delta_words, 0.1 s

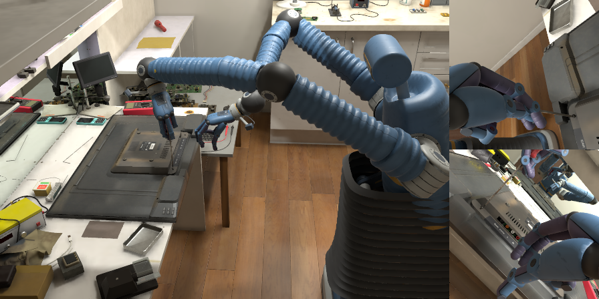R -82 865 1460, -34 94 -1, -94 -34 -3, 35, tips 15 17 144, 24 66 142, 7 66 142, -8 32 70. L -217 775 1381, 18 98 8, -31 -1 95, 0, tips 17 -52 143, 24 -36 140, 6 -46 142, -9 -36 58. Camera 952, -1 52 85, 100 3 0

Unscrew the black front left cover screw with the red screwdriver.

R right 0t500500500m500500500r500500500 L up 1 near 1t500477492i494509495m498522487r500500501
